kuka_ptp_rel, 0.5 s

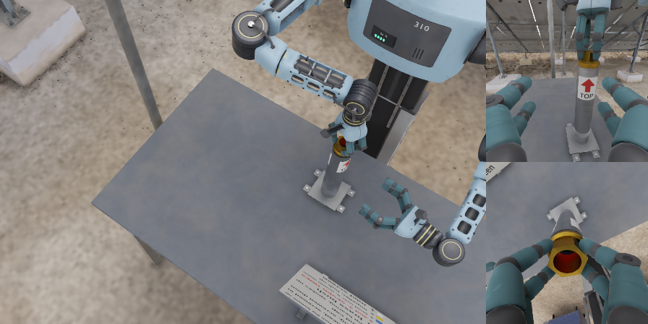R joints 85 19 -99 118 81 -82 -142, 314 3 336, -1 0 -100, -48 -88 0, 30, tips 19 -23 131, 19 23 131, -19 24 131, -19 -21 131. L joints 7 26 -7 74 115 -98 -11, 394 153 304, -13 -99 0, -99 13 0, 85, tips 18 50 131, 19 -51 131, -19 -51 131, -19 50 131. Torso joints 941. Base. Camera 975 172 1477, -35 -29 -89, -59 81 -3

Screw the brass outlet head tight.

R: PTP_REL {A1 -3.37, A2 0.43, A3 2.63, A4 0.55, A5 -2.53, A6 -3.00, A7 58.81}
R: GRIP(12.2)
R: SET_thumb({thumb_x 0.0, thumb_y 4.9, thumb_z -2.0})
R: SET_index({index_x 0.0, index_y -6.3, index_z -2.0})
R: SET_middle({middle_x 0.0, middle_y -7.5, middle_z -2.2})
R: SET_ring({ring_x 0.0, ring_y 6.9, ring_z -2.5})
L: PTP_REL {A1 -0.14, A2 0.03, A3 0.04, A4 0.18, A5 0.02, A6 0.03, A7 0.01}
